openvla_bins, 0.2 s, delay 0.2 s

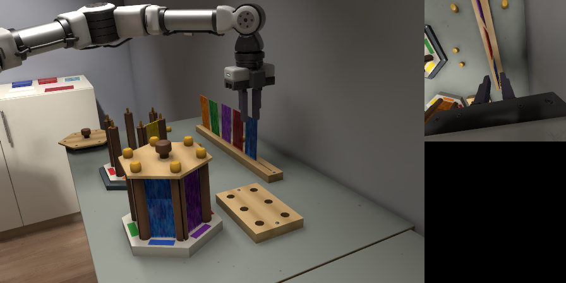R 92 -63 881, 5 94 35, 91 -19 38, 22. Base. Camera 388, -5 -93 -35

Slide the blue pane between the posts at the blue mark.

128 130 129 128 128 128 50 128 128 128
